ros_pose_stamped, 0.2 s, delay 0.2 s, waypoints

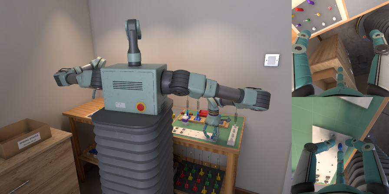R 348 -351 825, 0 0 -100, -94 34 0, 29, tips 0 -23 146, 20 11 147, -19 11 146. L 374 439 1039, 0 0 -100, 0 -100 0, 142, tips 0 82 147, 71 -41 147, -71 -41 147. Base. Camera -825 -401 1446, 88 37 -30, 37 -93 -5
right_pose: {position: {x: 0.3483, y: -0.3505, z: 0.8246}, orientation: {x: -0.574, y: 0.819, z: 0.000, w: 0.003}}
right_gripper: {position: 0.0293}
right_thumb: {thumb_x: 0.0000, thumb_y: -0.0228, thumb_z: 0.1463}
right_index: {index_x: 0.0197, index_y: 0.0111, index_z: 0.1468}
right_middle: {middle_x: -0.0195, middle_y: 0.0113, middle_z: 0.1464}
left_pose: {position: {x: 0.3740, y: 0.4387, z: 1.0385}, orientation: {x: 1.000, y: 0.000, z: -0.001, w: 0.001}}
left_gripper: {position: 0.1421}
left_thumb: {thumb_x: 0.0000, thumb_y: 0.0820, thumb_z: 0.1466}
left_index: {index_x: 0.0711, index_y: -0.0411, index_z: 0.1465}
left_middle: {middle_x: -0.0711, middle_y: -0.0410, middle_z: 0.1465}
base: {forward: 0.0000, left: 0.0000, turn_left: 0.000}

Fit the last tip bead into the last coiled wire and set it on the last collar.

right_pose: {position: {x: 0.3484, y: -0.3505, z: 0.8247}, orientation: {x: -0.575, y: 0.818, z: -0.002, w: 0.003}}
right_gripper: {position: 0.0141}
right_thumb: {thumb_x: 0.0000, thumb_y: -0.0155, thumb_z: 0.1463}
right_index: {index_x: 0.0112, index_y: 0.0066, index_z: 0.1469}
right_middle: {middle_x: -0.0127, middle_y: 0.0069, middle_z: 0.1465}
left_pose: {position: {x: 0.3736, y: 0.4383, z: 1.0381}, orientation: {x: 1.000, y: 0.000, z: -0.001, w: 0.001}}
base: {forward: 0.0000, left: 0.0002, turn_left: -0.001}
